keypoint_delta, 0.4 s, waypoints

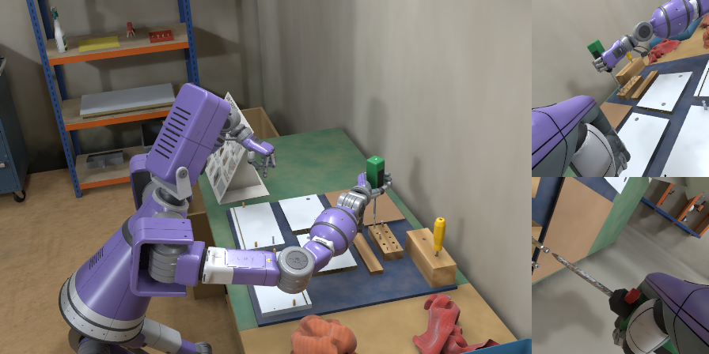R 319 959 1623, 92 5 39, -39 5 92, 0, tips 14 44 120, 18 57 120, 3 48 121, -12 52 119. L -63 997 1792, 13 98 -12, -91 17 38, 0, tips 21 -43 81, 18 -44 123, 6 -44 74, -10 -40 66. Base. Camera 1999, -3 49 87, 100 6 0

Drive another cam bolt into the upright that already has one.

R500485502500503500500503500t502534479i502485495m502493497r501498499 L500500500t500499500i499499500m500500500r500500500 B500500500
